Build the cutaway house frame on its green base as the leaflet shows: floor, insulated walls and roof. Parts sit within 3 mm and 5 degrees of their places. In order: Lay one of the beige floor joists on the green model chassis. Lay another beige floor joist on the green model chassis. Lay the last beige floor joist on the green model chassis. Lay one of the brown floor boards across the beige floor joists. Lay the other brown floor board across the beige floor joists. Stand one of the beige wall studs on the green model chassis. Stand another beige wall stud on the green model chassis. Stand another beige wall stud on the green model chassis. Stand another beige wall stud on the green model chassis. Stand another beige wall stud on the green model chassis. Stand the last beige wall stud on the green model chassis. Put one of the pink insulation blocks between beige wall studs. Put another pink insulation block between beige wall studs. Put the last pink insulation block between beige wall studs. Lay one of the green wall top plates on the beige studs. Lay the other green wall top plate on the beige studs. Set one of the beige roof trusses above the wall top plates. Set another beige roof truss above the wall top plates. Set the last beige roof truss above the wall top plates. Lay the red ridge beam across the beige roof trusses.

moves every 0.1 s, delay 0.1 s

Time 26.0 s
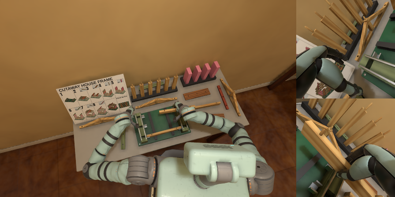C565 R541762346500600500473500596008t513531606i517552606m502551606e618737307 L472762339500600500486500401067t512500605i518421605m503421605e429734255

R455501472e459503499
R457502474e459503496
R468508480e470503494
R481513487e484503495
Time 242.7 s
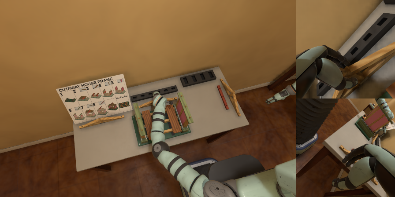C565 R705763364500600500403500475041t513512605i517566605m504566605e739711302 L514777374500600500525500403031t513482604i517439606m503439605e516721278

L500498499t500493500i500505500m500506500
Lt501486500i501509500m500510500
Lm500510500
Li500507500
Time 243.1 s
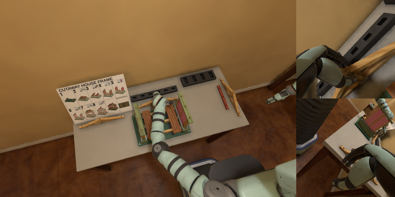C565 R705763364500600500403499475041t513512605i517566605m504566605e739711302 L514777374500600500525500403014t514473605i518446606m503447606e516721278

Lt500493499m500504499
Lt500489498i499506499m500506498
Lt501484496i499508498m500508497
Lt501480494i499510497m500510496
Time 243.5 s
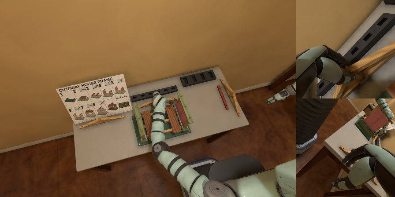C565 R705763364500600500403499475041t513512605i517566605m504566605e739711302 L514776374500600500525500403012t513472606i517448606m503448606e516721278

Lt501478493i500512496m501512495
Lm501513494
hold
hold
L500485499
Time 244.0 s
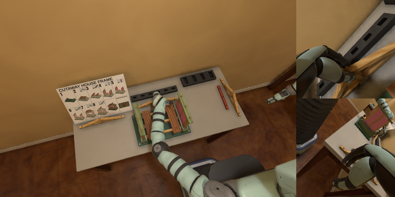C565 R705763364500600500403499475041t513512605i517566605m504566605e739711302 L514776374500600500525500403011t513471606i519448606m503448606e516721278

L500469499
L500457498
L499449498
L500445499
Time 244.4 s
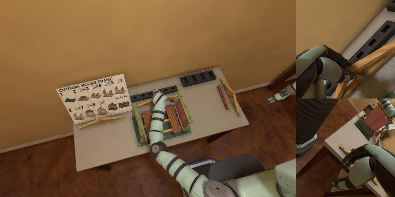C565 R705763364500600500403499475041t513512605i517566605m504566605e739711302 L514765374500600500525500403011t514472606i519449606m503449606e513717277

L500445499
L500445498500499500500
L500445496
L501446491
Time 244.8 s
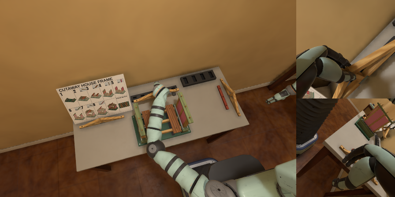C565 R705763364500600500403499475041t513512605i517566605m504566605e739711302 L514739374500600501526501403011t514472606i519449606m503449606e509705278

L503449484
L504452476
L504455470
L505462463
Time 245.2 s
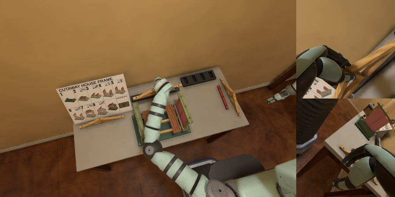C565 R705763364500600500403499475041t513512605i517566605m504566605e739711302 L515719367499600501526501403011t514472606i519449606m503450606e505697275

L507469457
L508475453
L508480450
L508486449
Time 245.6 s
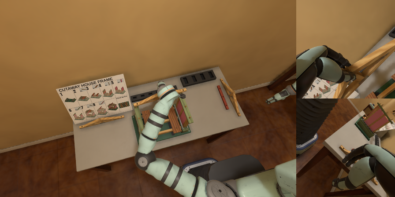C565 R705763364500600500403499475041t513512605i517566605m504566605e739712302 L519704347499600502526502403011t514472606i519449606m503450605e495687258

L509491448498499499500
L509495447
L509500449
L507508462
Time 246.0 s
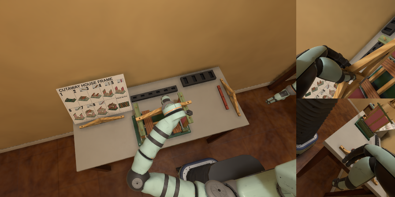C565 R705763364500600500403499475041t513512605i517566605m504566605e739712302 L524701324499600501527502404011t514472606i519449606m503450605e491678238

L504513477
L501509489
L500503496
hold
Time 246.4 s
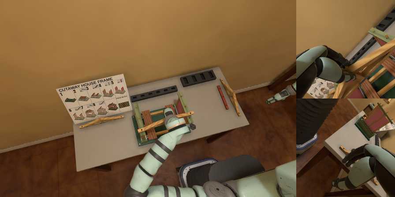C565 R705763364500600500403499475041t513512605i517566605m504566605e738712302 L525705316499600501527501404011t514472606i519449606m503450605e490676232

hold
hold
L499500500498505498500
L498502502497508496500
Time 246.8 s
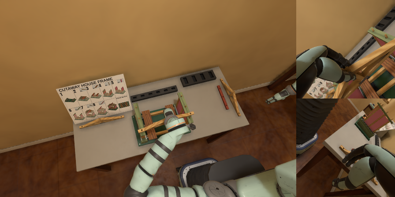C565 R705763364500600500403500475041t513512605i517566605m504566605e739712302 L525706315500600500525500403011t514472606i519449606m503450605e490676232

L499506501498506497500
L500508500
L500505499
hold
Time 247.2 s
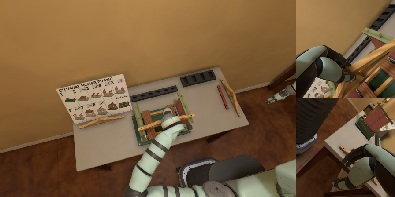C565 R704763364500600500403500475041t513512605i517566605m504566605e739712302 L525709316503600497518496402011t514472606i519449606m503450605e490678231

hold
L500501499
L500503499
L500505499
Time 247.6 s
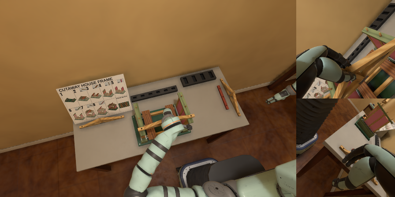C565 R705763364500600500403500475041t513512605i517566605m504566605e739712302 L525709316503600497518496402011t514472606i519449606m503450605e490678231

L500506499
L500506498
L500506498
L500506499
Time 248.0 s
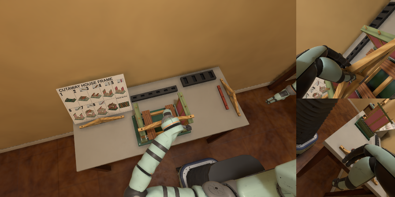C565 R704763364500600500403500475041t513512605i517566605m504566605e739712302 L525713316503600497518496402011t514472606i519449606m503450605e490679231

L500506499
hold
hold
hold
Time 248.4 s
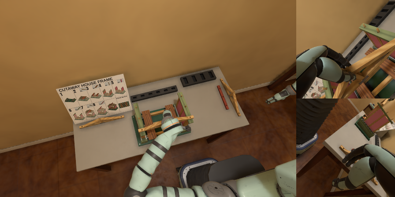C565 R705763364500600500403500475041t513512605i517566605m504566605e739712302 L525715316503600497518496402011t514472606i519449606m503450605e490680231

L500499498t499498499i500501500m500501500
L500500499t501500500i500501500m500501500
L500499499t500501500i500499500m500499500
Lt500501500i500498500m500498500
Li500497500m500497500
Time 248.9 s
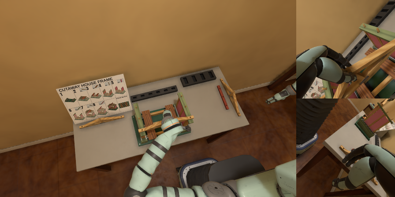C565 R705763364500600500403500475041t513512605i517566605m504566605e739712302 L525716316503600497518496402014t514475607i519448606m503449606e490680231

L499495499t500502500i500497500m500497500
L499484498t499507498i500493499m500493499
L498474500t499510498i499491499m500489499
L490475506t499507498i499494499m500492499
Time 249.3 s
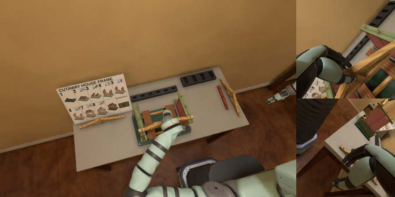C565 R704763364500600500403500475041t513512605i517566605m504566605e739712302 L525713316503600497518496402020t514477606i519444606m503445606e490679231

L480482512i499498500m500497500
L469497519t499500500
L461510524t500499500
L457517522
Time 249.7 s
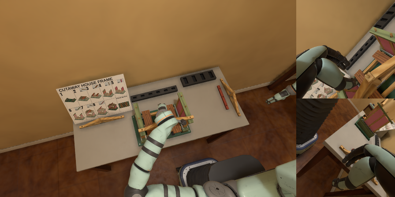C565 R705763364500600500403499475041t513512605i517566605m504566605e739712302 L514707323504600496518496402033t513483604i518438606m503438605e490681236

L455519516
L453520508
L453520501
L453520493
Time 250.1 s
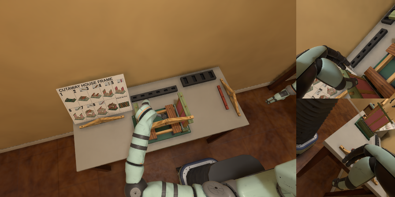C565 R704763364500600500403500475041t513512605i517566605m504566605e739712302 L497714330504600496518496402032t513483604i518439606m503438605e490686236

L455521486
L459526482
L463530481
L468534483
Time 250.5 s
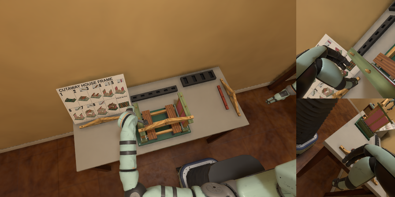C565 R704763364500600500403500475041t513512605i517566605m504566605e739712302 L477725325504600497518496402032t513483604i518439606m503438605e489689231

L474536486
L486534491
L497529497
L501516499
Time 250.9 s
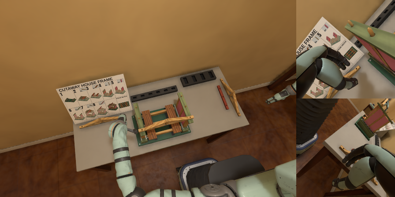C565 R704763364500600500403500475041t513512605i517566605m504566605e739712302 L466743319504600497518496402032t513483604i518439606m503438605e489697227

L501504499
hold
hold
hold
hold
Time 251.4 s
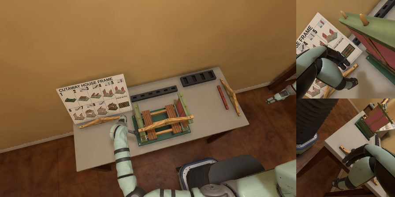C565 R704763364500600500403500475041t513512605i517566605m504566605e739712302 L466746319503600497518496402032t513483604i518439606m503438605e489698227

hold
L501498499
hold
L501499499
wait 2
B503506500
B509517500
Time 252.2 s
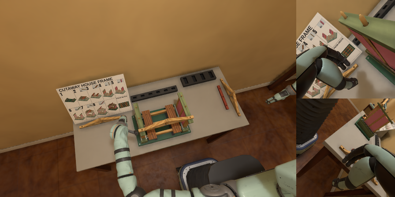C565 R704763364500600500403499475041t513512605i517566605m504566605e739712302 L466745319503600497518496402032t513483604i518439606m503438605e489698227

B515528500
B520537500
B524545500
B527551500
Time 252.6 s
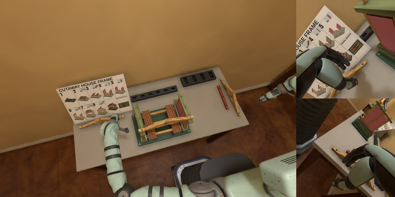C565 R686763368500600500403500475041t513512605i517566605m504566605e720712307 L447746323503600497518496402032t513483604i518439606m503438605e471698232

B529553500
B529552500
B526549500
B523543500
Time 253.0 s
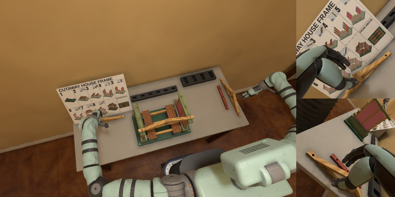C565 R660763375500600500403500475041t513512605i517566605m504566605e695712312 L421746330504600497518496402032t513483604i518439606m503438605e445698238

B519535500
B514525500
B507513500
hold
